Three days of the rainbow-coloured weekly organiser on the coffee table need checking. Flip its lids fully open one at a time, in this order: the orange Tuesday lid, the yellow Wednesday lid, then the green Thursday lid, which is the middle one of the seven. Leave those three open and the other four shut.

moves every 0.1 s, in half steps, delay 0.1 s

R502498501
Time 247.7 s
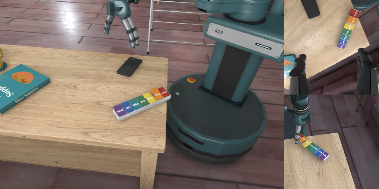C543 R482582409500600500578500437106t500437622i510562623m490562623e529496425

R502500501
R505510504499504496500
R511524505496510486500
R517538507494514477500
R522550509492520471500
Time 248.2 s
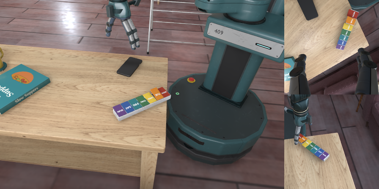C543 R483584409505600499576496435106t500437622i510562623m490562623e526497425

R531560509487526465500
R535566508483530459500
R540570506482534455500
R541570504478538454500
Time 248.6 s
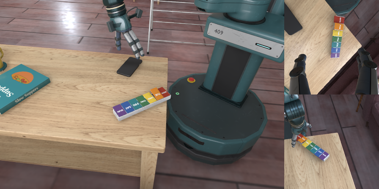C543 R490599411533593484554468423106t500437622i510562623m490562623e512509429

R540566497476540453500
R537562494476542455500
R533556493475542459500
R529548494475542463500
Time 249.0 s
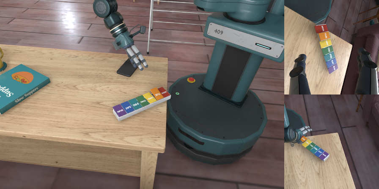C543 R499613409553572456514441420106t500437622i510562623m490562623e501527437

R523542492476538470500
R517536492478534475500
R512528495483528478500
R509518497488522484500
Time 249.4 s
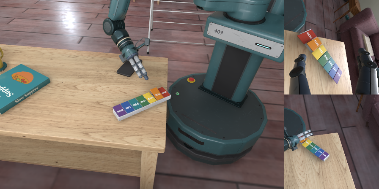C543 R503622407552550431478429433106t500437622i510562623m490562623e498542446

R507510498492514491500
R504504499497506497500
R502502501500502500500
hold
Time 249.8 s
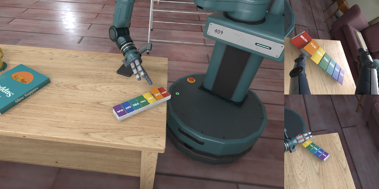C543 R504624407548543424468428439106t500437622i510562623m490562623e498546448

hold
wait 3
R502496501
hold
hold
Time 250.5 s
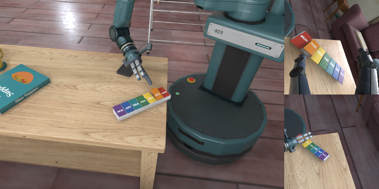C543 R504624407548544424468428438106t500437622i510562623m490562623e498545448

R502504499
R506522493
R508540488
R511536483
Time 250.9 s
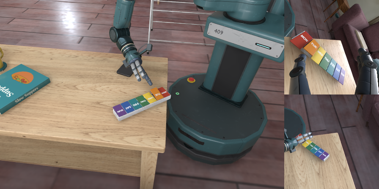C543 R505627406548544424468428439106t500437622i510562623m490562623e498550447

R515518479
R511496484
R507482490
R508468488
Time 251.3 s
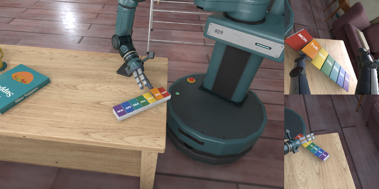C543 R507630402548544424468428438106t500437622i510562623m490562623e498549444

R515458479
R521454471
R526456462
R530468455
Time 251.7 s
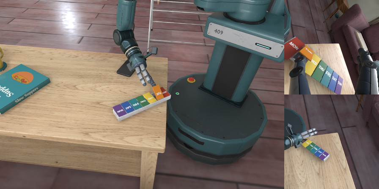C543 R510621397548544424468428438106t500436622i510562623m490562623e498539439

R531480451
R527492460
R518500474
R510502488
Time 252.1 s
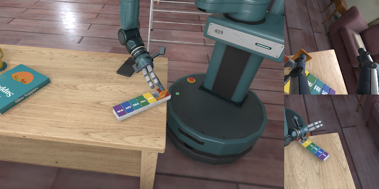C543 R516618388548544424468428438106t500436622i510562623m490562623e499536431

R502500499
R489496516
R471494533
R453506546
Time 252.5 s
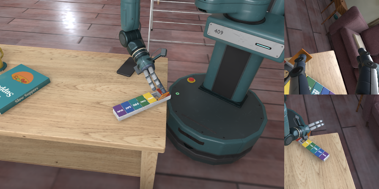C543 R515618388548544424468428438106t500436622i510562623m490562623e499536432

R441522551
R439536544
R444546535
R463554520
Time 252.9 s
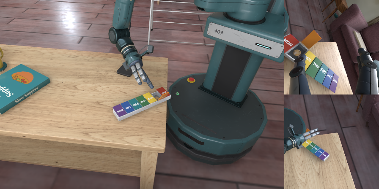C543 R502623399548543424468428439106t500436622i510562623m490562623e498548442

R483554508
R494534500
hold
hold
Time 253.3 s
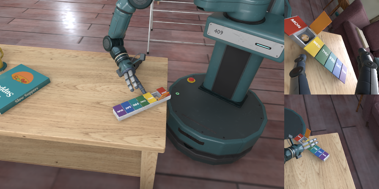C543 R498633401548543424468428439106t500436622i510562623m490562623e498557443

hold
R508504488
R515506479
R511494484
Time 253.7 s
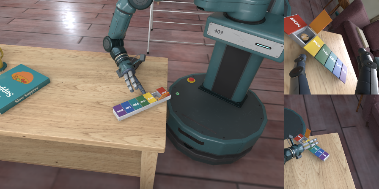C543 R499633399548544424468428439106t500436622i510562623m490562623e498557441

R506482495
R502484499
hold
hold
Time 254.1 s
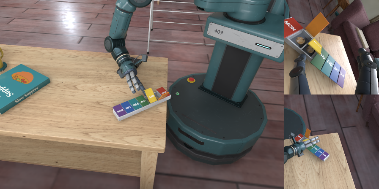C543 R500631398548544424468428438106t500436622i510562623m490562623e498554440

hold
R507476492
R513454483
R519446472
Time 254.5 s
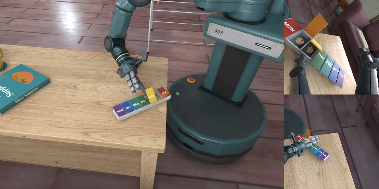C543 R500629397548544424468428439106t500436622i510562623m490562623e498552440

R525448464
R531460453
R534474448
R530490457
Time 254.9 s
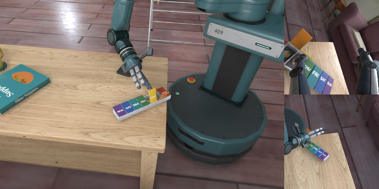C543 R506618388548544424468428438106t500436622i510562623m490562623e498538431

R519500472
R510500486
R502498499
R489496517
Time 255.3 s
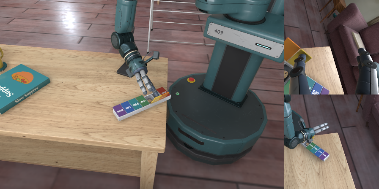C543 R509618382548544424468428438106t500436622i510562623m490562623e499538428

R473496536
R453508546e494526548
R440522549
R439536544
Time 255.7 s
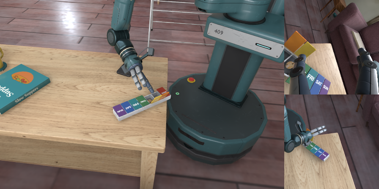C543 R501619390548544424468428438106t500436622i510562623m490562623e498543436

R444546533
R463554520
R481554509
R494534500
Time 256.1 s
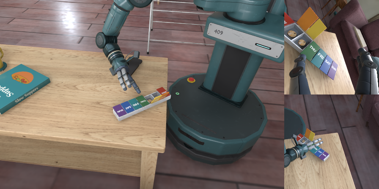C543 R491630397548543424468428438106t500436622i510562623m490562623e499561440

hold
hold
hold
hold
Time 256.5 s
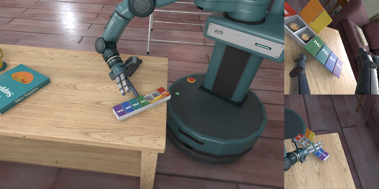C543 R491633397548544424468428438106t500436622i510562623m490562623e500563440

hold
R500498500
hold
R500498500
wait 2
R507504490
R515504479
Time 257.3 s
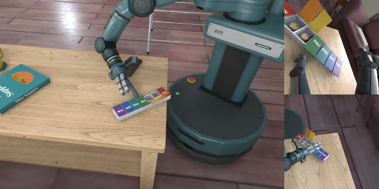C543 R490633396548544424468428439106t500436622i510562623m490562623e500563439

R513494483
R506482495
R502486501
R502494501
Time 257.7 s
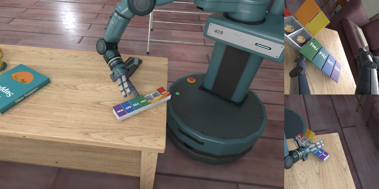C543 R492632394548544424468428438106t500436622i510562623m490562623e499560438

hold
hold
R507476492
R511454483
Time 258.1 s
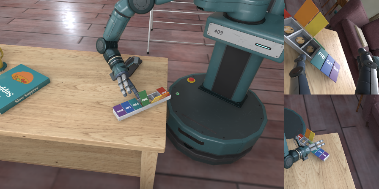C543 R492631393548544424468428439106t500436622i510562623m490562623e498557437

R519444472
R526446462
R533460451
R534476448
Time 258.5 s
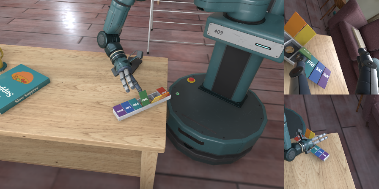C543 R496621388548544424468428438106t500436622i510562623m490562623e498546433

R527490458
R518498474
R512500487
R502498499
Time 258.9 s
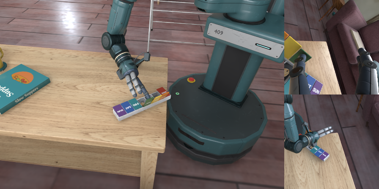C543 R501618379548544424468428438106t500436622i510562623m490562623e499541426

R488490519
R475480543
R462466564
R455458574
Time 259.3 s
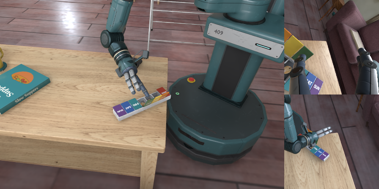C543 R498615384548544424468428438106t500436622i510562623m490562623e498539432

R458460571
R467468555
R483482530
hold
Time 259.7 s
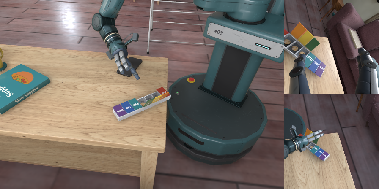C543 R490608398548544424468428438106t500436622i510562623m490562623e498537441

hold
hold
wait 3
R504498499
hold
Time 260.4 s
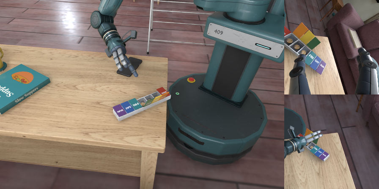C543 R489607398548544424468428438106t500436622i510562623m490562623e498537441

R502498501
hold
hold
hold
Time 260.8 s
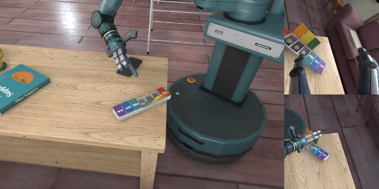C543 R490607398548544424468428438106t500436622i510562623m490562623e498537441

hold
hold
hold
hold
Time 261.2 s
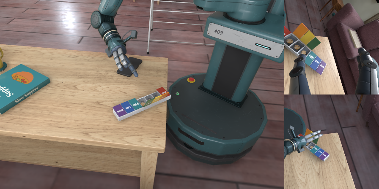C543 R490607398548544424468428438106t500436622i510562623m490562623e498537441

done
